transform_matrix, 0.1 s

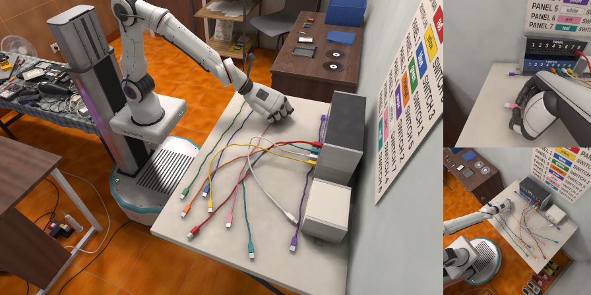R 709 58 0, 24 46 -86, 93 -35 7, 0, tips 25 52 154, 26 82 156, 9 61 101, -14 57 90, -30 57 81. Base. Camera 835 -800 698, -29 62 -73, 93 37 -5
matrix: 0.270 0.933 0.239 0.709 0.816 -0.354 0.457 0.058 0.511 0.072 -0.857 0.000; gripper: 0.000; thumb: 0.025 0.052 0.154; index: 0.026 0.082 0.156; middle: 0.009 0.061 0.101; ring: -0.014 0.057 0.090; little: -0.030 0.057 0.081
base: 0.000 0.000 0.000

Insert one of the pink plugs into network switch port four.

matrix: 0.270 0.933 0.239 0.709 0.816 -0.354 0.457 0.058 0.511 0.072 -0.857 0.004; thumb: 0.026 0.064 0.148; index: 0.028 0.070 0.150; middle: 0.009 0.061 0.096; ring: -0.014 0.057 0.086; little: -0.029 0.057 0.078
